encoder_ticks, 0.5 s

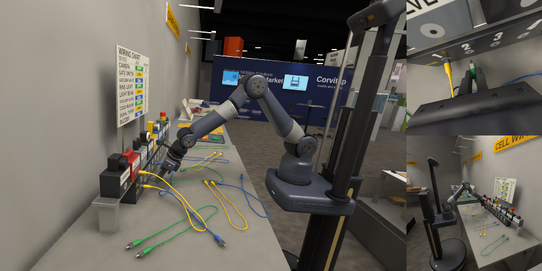R joints -12 54 72 -15 26 24, 689 109 53, 49 -1 -87, -1 -100 0, 12. Torso joints 530. Base. Camera 529 899 474, -2 -97 -26, -100 0 9
1912,2665,2869,1881,2339,2323,12,530,0,0,2048

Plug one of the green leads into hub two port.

1917,2685,2822,1904,2370,2295,0,530,0,0,2048
